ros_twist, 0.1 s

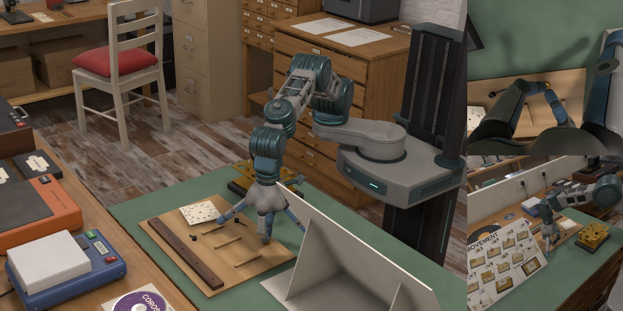R 580 120 856, 0 0 -100, 77 63 0, 2, tips 0 -10 158, 124 0 139, 0 12 158, -124 0 139. Base. Camera 1292 1094 1725, -47 -75 -47, -84 54 -1

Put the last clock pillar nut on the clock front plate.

twist: {linear: {x: 0.001, y: 0.004, z: 0.005}, angular: {x: 0.00, y: 0.00, z: 0.00}}
gripper: {position: 0.000}
thumb: {thumb_x: 0.000, thumb_y: 0.000, thumb_z: 0.000}
index: {index_x: -0.021, index_y: 0.000, index_z: 0.016}
middle: {middle_x: 0.000, middle_y: 0.000, middle_z: 0.000}
ring: {ring_x: 0.021, ring_y: 0.000, ring_z: 0.016}
cmd_vel: {linear: {x: 0.000, y: 0.000}, angular: {z: 0.00}}
